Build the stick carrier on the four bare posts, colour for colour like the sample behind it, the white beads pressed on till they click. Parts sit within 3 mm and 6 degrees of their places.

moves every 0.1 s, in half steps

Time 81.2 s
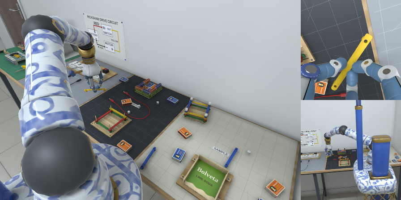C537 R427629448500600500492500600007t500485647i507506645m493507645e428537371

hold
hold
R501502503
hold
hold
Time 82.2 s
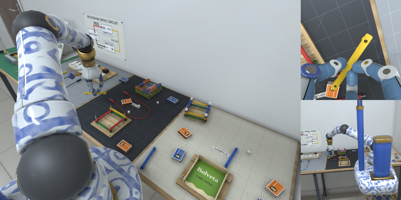C537 R430629439500600499502501600007t500485647i507507645m493507645e427532366

R530498432497540501500
R529498430496540500500
R529498430496538500500
R530498432496538500500
R530500432496538500500e495468472
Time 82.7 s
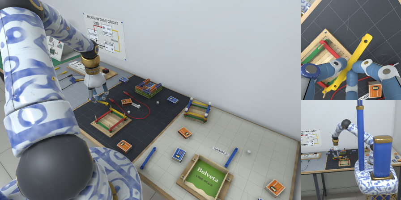C537 R437629421498600498538503593007t500485647i507507645m493507645e427519357

R530502432496540500500
R529506434496538500500
R527518440496528500500
R522526451496516500500
R512518473
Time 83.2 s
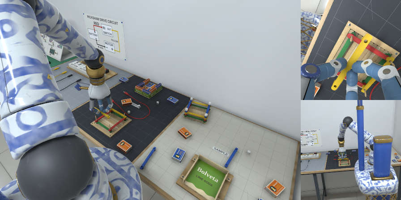C537 R444633405496600496562506578007t500485647i507507645m493507645e427514352

R504506491
R501500498
hold
R501500498
R501504494
R500506489497500501500
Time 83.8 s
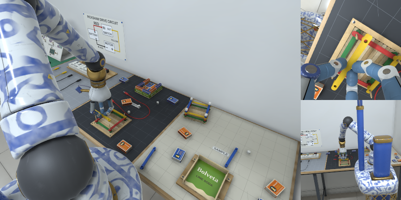C537 R445634403496600495562506578007t500485647i507506645m493507645e427514352

R500508485497500503500
R502508486
R501506492499498502500
R499504497
R500506500
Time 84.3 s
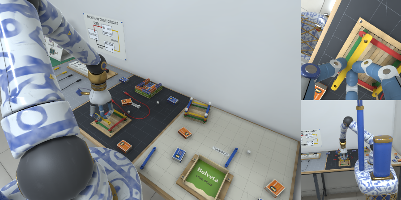C537 R445636400494600493561509579007t500485647i507506645m493507645e428514353

R500508500
R500512500
R500514500
R501520498
R501524498
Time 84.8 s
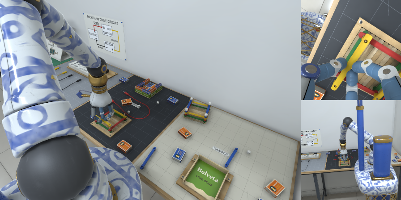C537 R445639400494600493561509578007t500485647i507506645m493507645e429516355

R500524500
R500518500
R500510500
hold
hold
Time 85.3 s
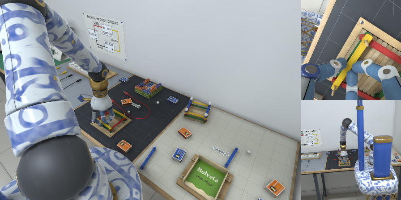C537 R445643400494600493561509578007t500485647i507507645m493507645e429518357

hold
R502498501t500505497i500497499m501497499
Rt500500498i505500500m495500500
Rt500495500i511504502m489504502
Rt500493500i512505502m488505502
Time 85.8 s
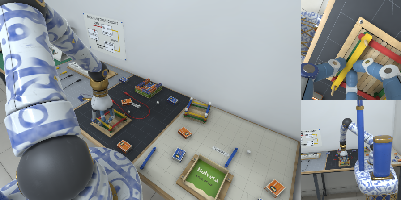C537 R445643401494600493561509578010t500483646i509507645m491507645e429518357

Rt500493500i510505502m489505502
R502500501t500496500i505502501m495502501
Rt500499500i502501500
R500500500
hold
hold
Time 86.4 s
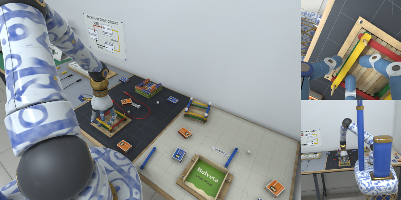C537 R445643401494600493561509578031t500477647i520512647m480511647e429518357

R504468495e495482482
R512438488500498500500
R520438478502488501500
R529454474502474501500
R533470471502466501500
